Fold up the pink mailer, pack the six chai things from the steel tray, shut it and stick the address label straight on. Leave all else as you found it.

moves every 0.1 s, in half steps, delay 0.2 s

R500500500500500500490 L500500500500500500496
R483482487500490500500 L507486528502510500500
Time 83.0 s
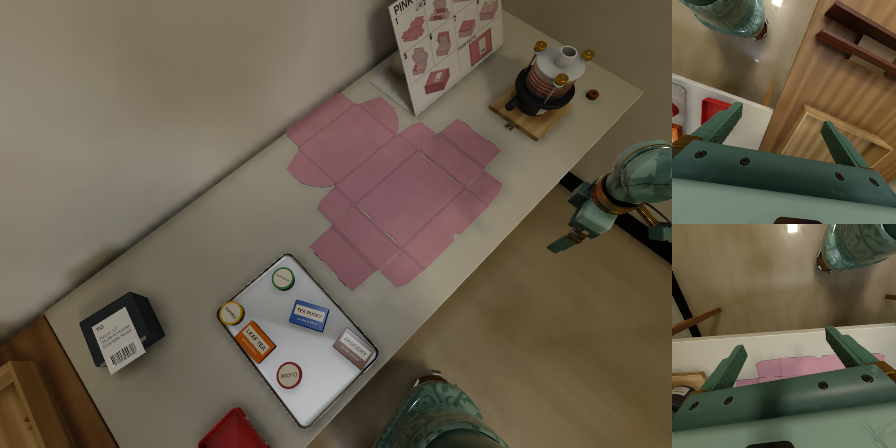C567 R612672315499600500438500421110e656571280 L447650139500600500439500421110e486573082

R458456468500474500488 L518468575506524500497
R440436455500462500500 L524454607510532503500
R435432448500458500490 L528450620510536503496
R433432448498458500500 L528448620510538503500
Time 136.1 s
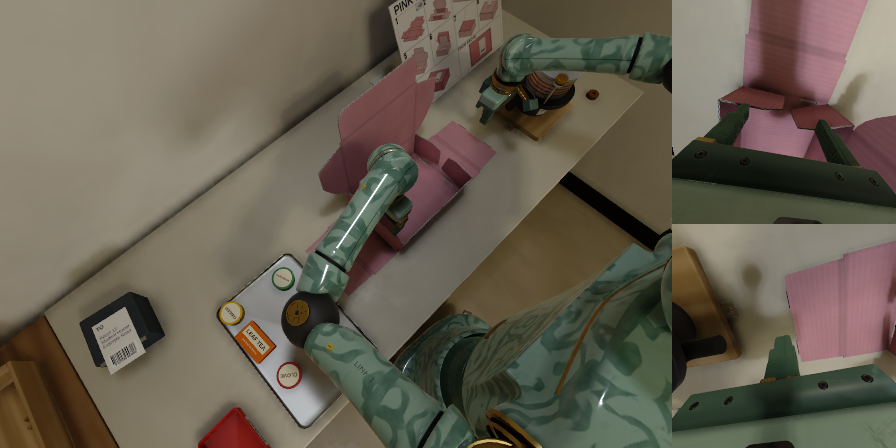C567 R594698404500600500429500430000e651620367 L520692329499600502431498572093e485645265

R498520500500502500500 L494526496494496498497
R496540498e492512502 L494528496494496498492
R498550498e486514503 L494526498496498500500
R498546500 L494526498496498500497
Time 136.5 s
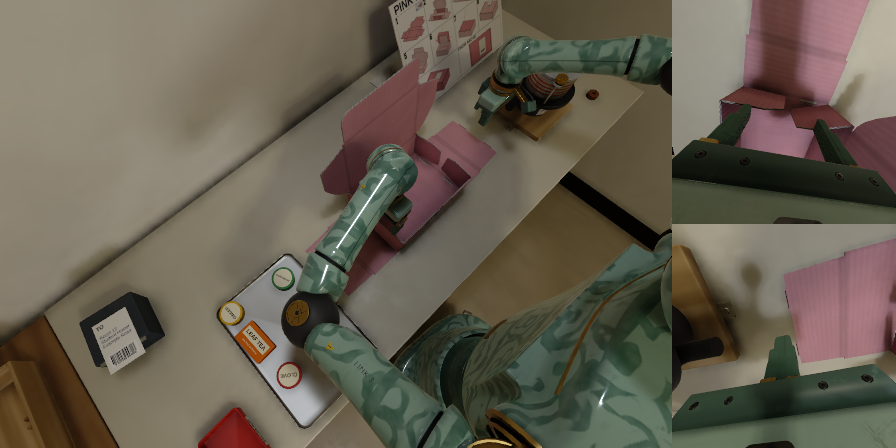C567 R594701404500600500428500430000e651620367 L520692329500600502430499572083e485645265

R498540500
R496530498 L496526496
R490518493
R485506489
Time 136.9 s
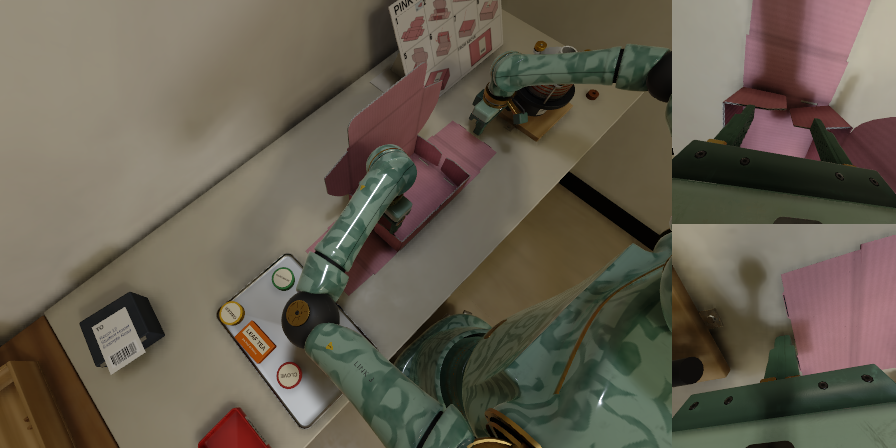C567 R594710404500600500428500431000e648624367 L520693329500600501430499572078e485645265

R485504487
R488502491 L496526498498498500500
R492500494
R490496495
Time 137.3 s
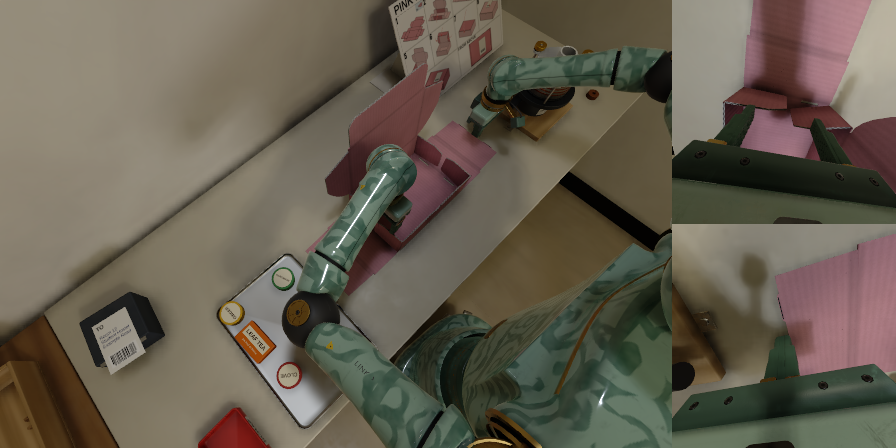C567 R593710402500600501428501431000e647624367 L520693328500600501430499572078e486645265

R490490495
R490480493496500502500
R488468491489500509500
R485458489483500517500
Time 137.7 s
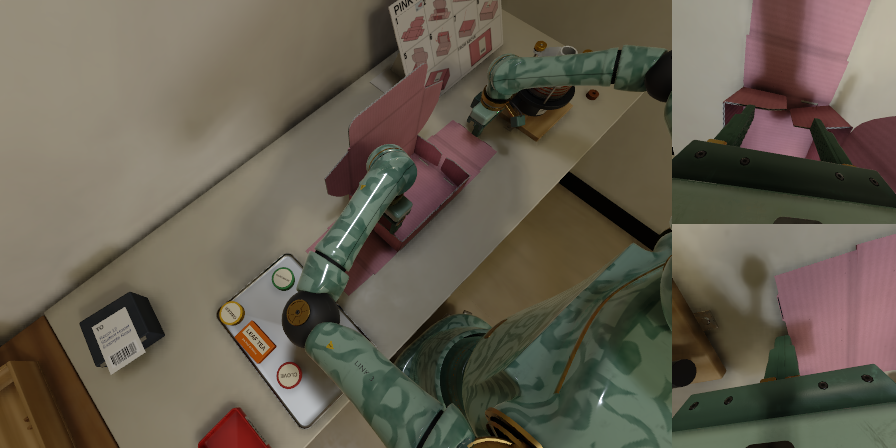C567 R593709402501600501428501431000e647624367 L520693329500600501431499572078e485645265

R481452485479500523500
R475452479475500525500
R467458474477500525500
R462466468479500523500
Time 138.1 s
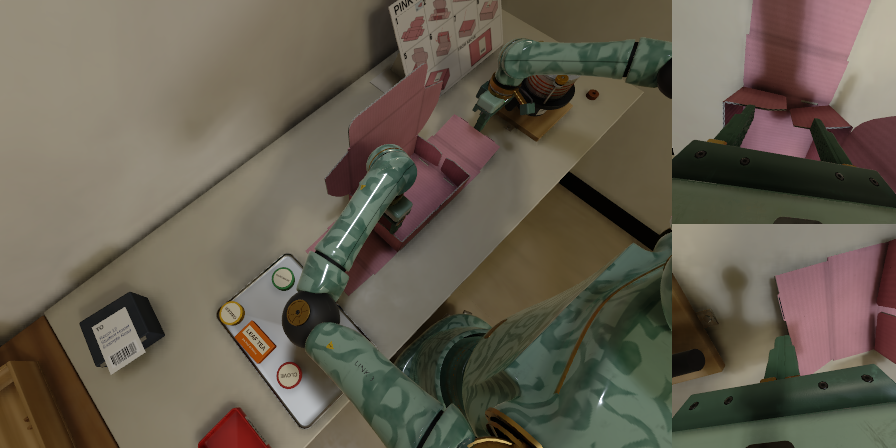C567 R591700401489599490429485432000e651622367 L520693329500600501430499572078e486645265

R458476466485500515500
R462488466
R471498476
R485506489498500502500
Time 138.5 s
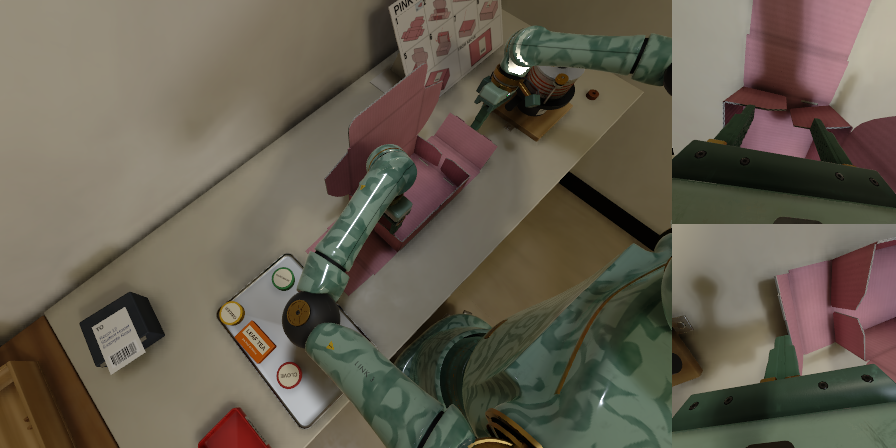C567 R585693395477595478431469434000e653621366 L520693329500600501430499572078e486645265

hold
hold
hold
hold
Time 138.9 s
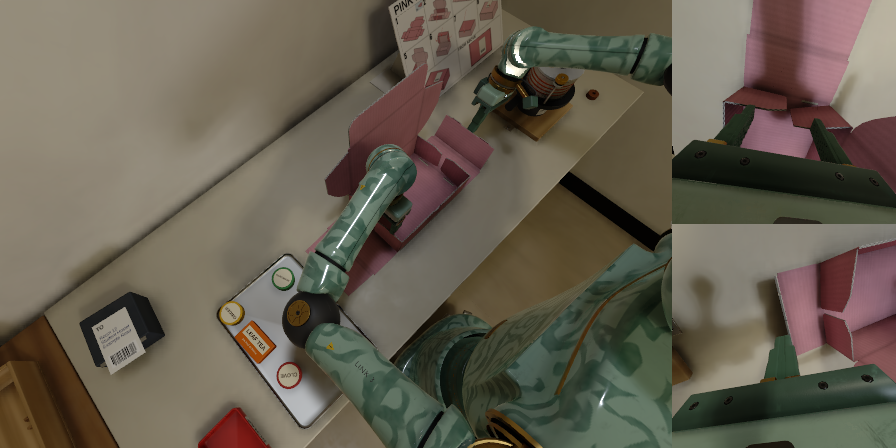C567 R583692393476594478432467435000e653621366 L520693328500600501430499572078e486645265

hold
R490504491489500509534
R485500485481500519540
R481504483475500527540 L496526496
R479506483470500530536
R475512479470500530500
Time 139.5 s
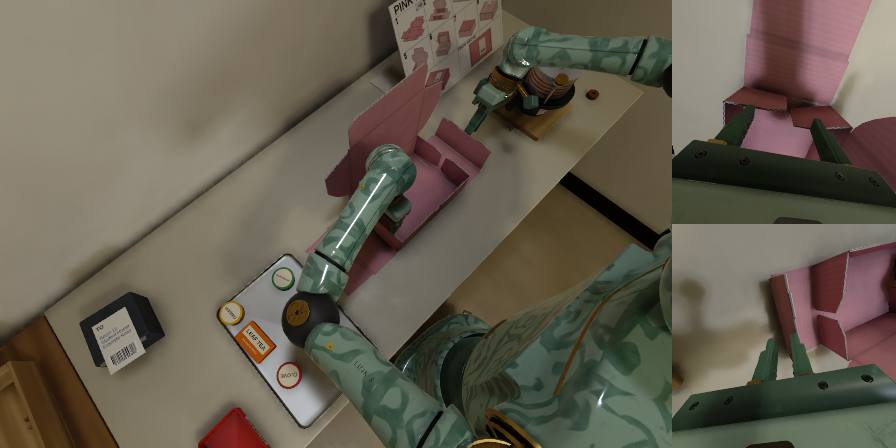C567 R581692391470591471434458437034e654623366 L520693329500600501430499572078e485645265

R469514472470500530505e494550496 L496526494
R466520468475500525500e492554494
R464522468481502519497e490550493
R462516466487500513500e490538493
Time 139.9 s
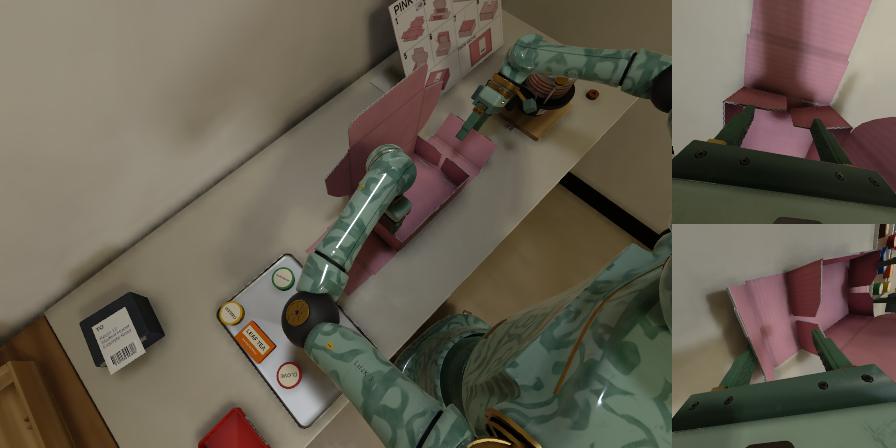C567 R576694386452574454447433448075e653631365 L520693328500600501430499572078e485645265

R464508466494500508490e496528494
R468490468500500500500e502512496
R469472472502500496500e506500498
R481476485502500496500e504496500
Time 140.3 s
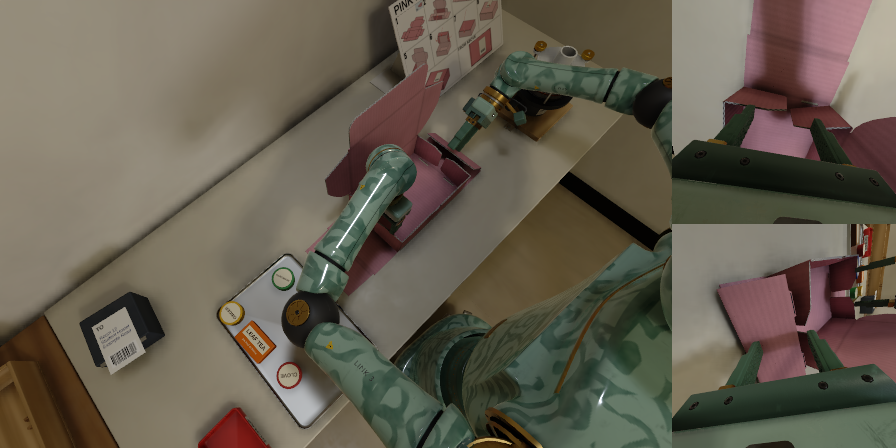C567 R570697381445565448453424455063e652639364 L520693328500600501430500572078e485645265

hold
hold
hold
hold
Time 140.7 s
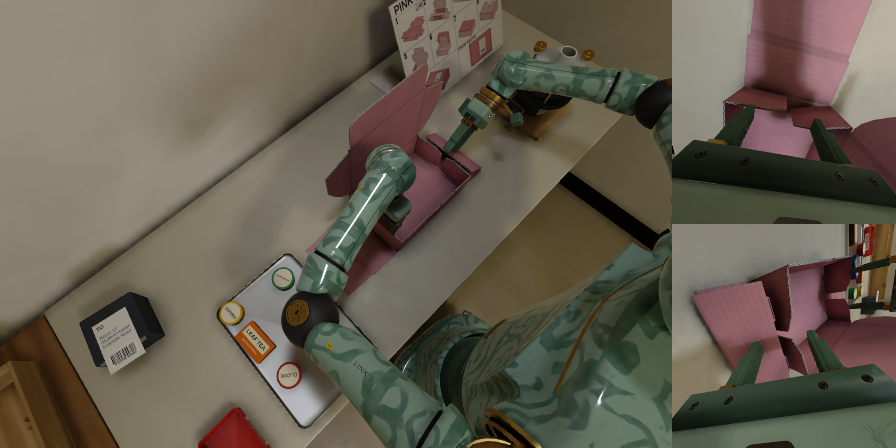C567 R567693377446567449451426454062e653639364 L520693328500600501430500572078e485645265

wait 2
R509472513511500489487
R525446525521500479472 L498526496498500502497
R538440538525500475500
R546452544523498473484 L500522494
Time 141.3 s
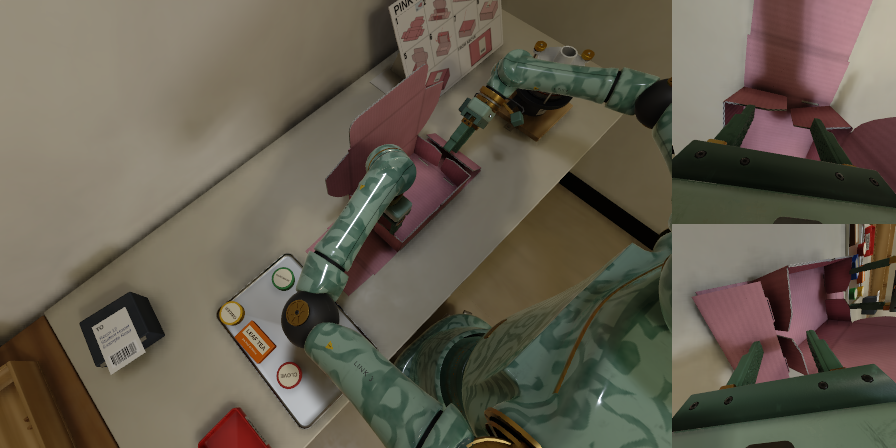C567 R567691378448570450450428452050e653637364 L520693328500600501430500572078e485645265

R553468555523498473500
R559486561521500477488 L500522494500498500500
R563500561519500479500
R561512559519500479495
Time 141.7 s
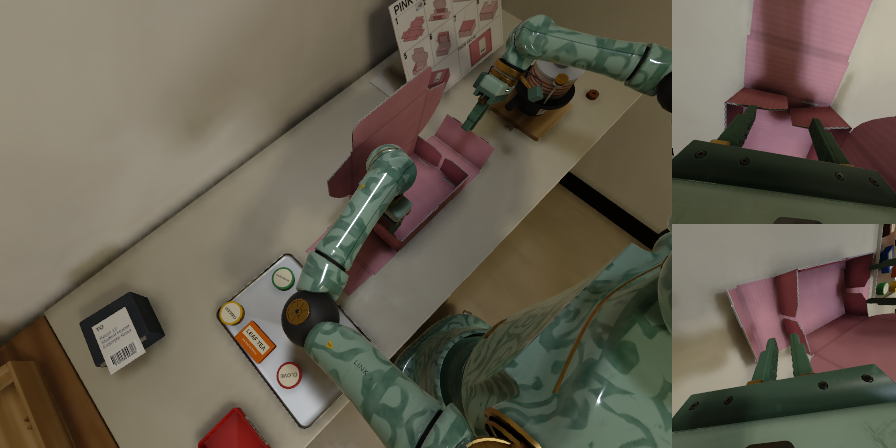C567 R577681387463585464439448441018e656628365 L520693328500600500430500572074e486645265

R546538542517500483500
R527564525513500489500
R513582513509500490500
R504578504
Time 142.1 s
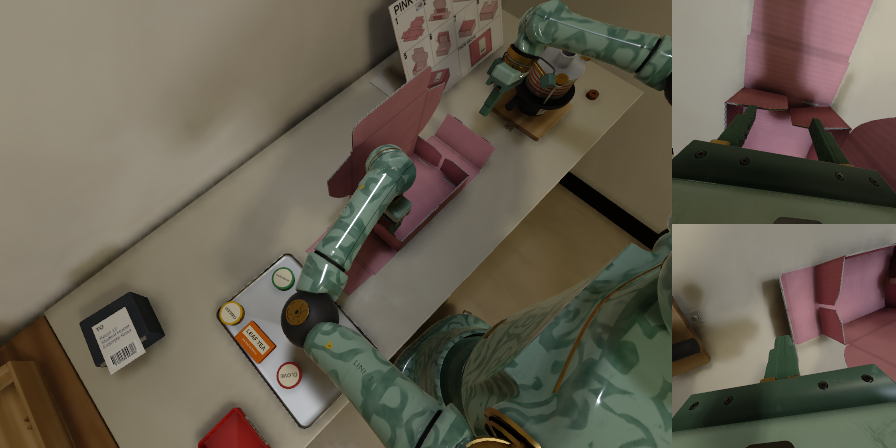C567 R588684398474594476432465435000e658626365 L520693328500600500430500571074e485645265

R487546487
R468512470e492498502
R460494462498500502500
R460490464496500504524
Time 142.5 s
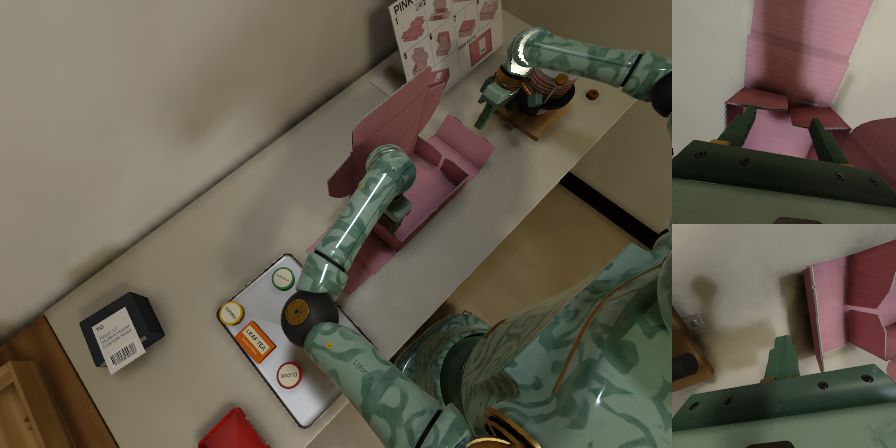C567 R589698399478595479431470434000e656632365 L520693328500600500430500571074e485645265

R466484468491500510500
R471476474487500515535
R481480483479500523500
R487492489472500529514
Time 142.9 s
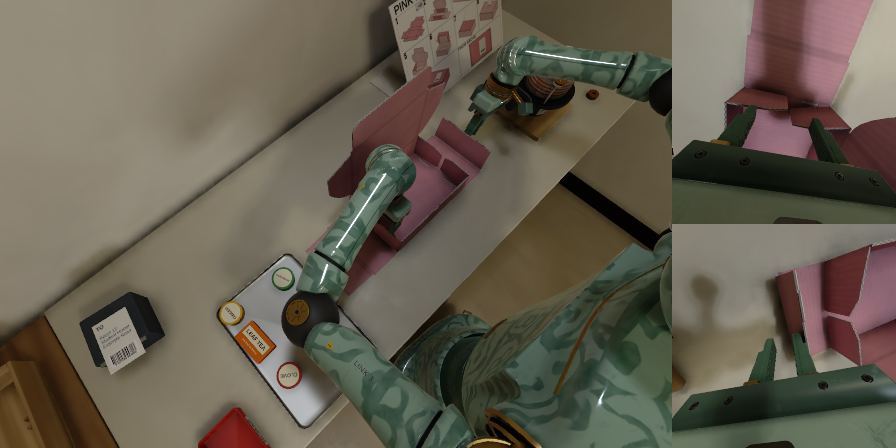C567 R581696391475594476432466435024e654631365 L520693328500600500430500571074e486645265

R485502487468500530500
R479508481470500530508
R471512472472500531500
R468514470475502527500
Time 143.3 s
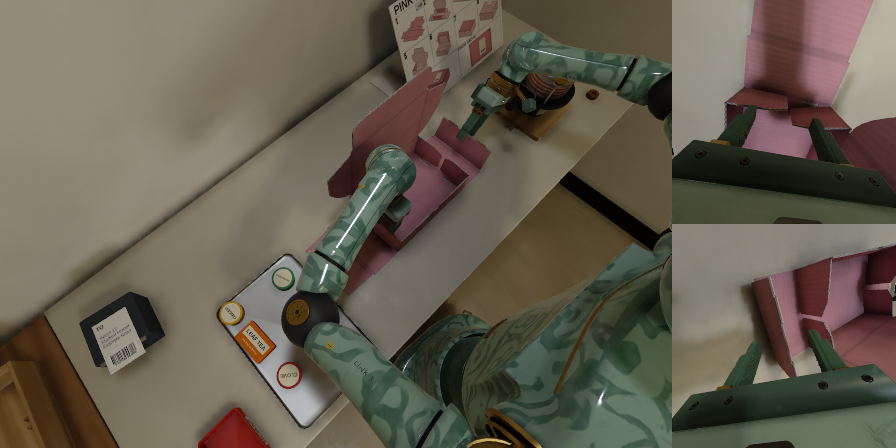C567 R578694388459582460441443443067e655634364 L520693328500600500430500571074e486645265

R466514468483500517500
R464512464491500510487e492532494
R468494466500500500500e500516496
R473476473504500494500e504494502
